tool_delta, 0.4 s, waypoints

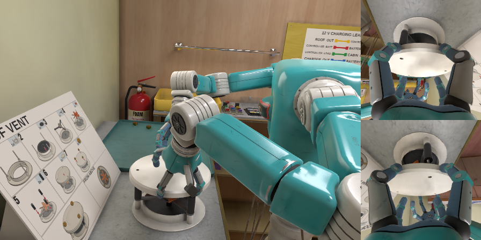R 7 313 724, -7 85 -52, 62 -38 -69, 97, tips 0 -55 123, 55 0 123, 0 55 124, -56 0 123. L 8 316 583, -12 85 52, -56 38 -74, 97, tips 0 55 123, 56 0 123, 0 -56 123, -55 0 123. Base. Camera 454, 2 29 96, 100 -6 0

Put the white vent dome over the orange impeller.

R501500504498500499485t500507500i497500501m500500500r500500501 L499495506499500499486t500497500i493500501m500499500r500500500 B499500501
